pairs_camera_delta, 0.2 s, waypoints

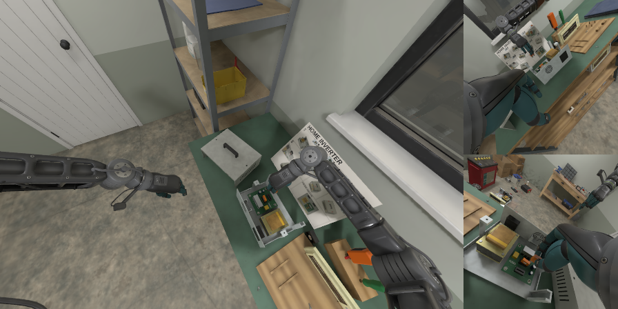R 192 150 676, -1 50 87, -92 34 -21, 3, tips 15 38 124, 23 56 125, 6 57 125, -10 43 56. L -215 156 599, 0 52 85, -99 13 -8, 26, tips 15 -18 124, 15 -76 125, 7 -43 74, -10 -40 66. Base. Head 11 59. Camera 824, 0 -52 -86

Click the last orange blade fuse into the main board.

R: position x=+1 y=+22 z=+37 rotation rx=+0.3 ry=+0.1 rz=+0.0 grip=-3 thumb thumb_x=+2 thumb_y=+20 thumb_z=-8 index index_x=-2 index_y=-12 index_z=-4 middle middle_x=-1 middle_y=-10 middle_z=-5 ring ring_x=+0 ring_y=+0 ring_z=+0 | L: position x=+0 y=+0 z=+0 thumb thumb_x=+0 thumb_y=+0 thumb_z=+0 middle middle_x=+0 middle_y=+0 middle_z=+0 ring ring_x=+0 ring_y=+0 ring_z=+0 | base forward=+0 left=+0 turn_left=+0.0 | head pan=+0.1 tilt=+0.0
